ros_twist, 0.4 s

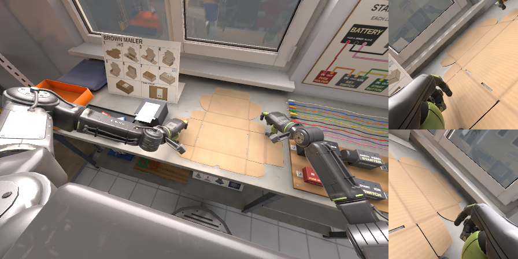R 597 -185 21, 29 15 -94, 83 45 33, 41, tips 15 9 117, 15 85 118, 6 44 75, -10 40 66, -22 40 60. L 443 183 18, 25 -5 -97, -95 20 -25, 42, tips 14 -8 117, 15 -85 118, 6 -44 74, -10 -40 66, -22 -39 60. Base. Head 16 54. Camera 92 21 594, 56 16 -81, 28 -96 0

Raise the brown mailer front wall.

right_twist: {linear: {x: -0.055, y: 0.034, z: 0.081}, angular: {x: -0.04, y: 0.05, z: 0.09}}
right_gripper: {position: 0.023}
right_thumb: {thumb_x: 0.000, thumb_y: 0.047, thumb_z: -0.011}
right_index: {index_x: 0.003, index_y: -0.038, index_z: -0.010}
right_middle: {middle_x: 0.000, middle_y: 0.000, middle_z: -0.008}
right_ring: {ring_x: 0.000, ring_y: 0.002, ring_z: -0.005}
right_little: {little_x: 0.000, little_y: 0.002, little_z: -0.004}
left_twist: {linear: {x: 0.028, y: -0.034, z: 0.085}, angular: {x: 0.07, y: 0.06, z: -0.35}}
left_gripper: {position: 0.069}
left_thumb: {thumb_x: -0.012, thumb_y: 0.045, thumb_z: 0.016}
left_index: {index_x: 0.000, index_y: -0.045, index_z: 0.015}
left_middle: {middle_x: 0.000, middle_y: 0.000, middle_z: 0.000}
left_ring: {ring_x: 0.000, ring_y: 0.000, ring_z: 0.000}
left_little: {little_x: 0.000, little_y: 0.000, little_z: 0.000}
cmd_vel: {linear: {x: 0.000, y: 0.000}, angular: {z: 0.000}}
head: {pan: 0.00, tilt: 0.00}
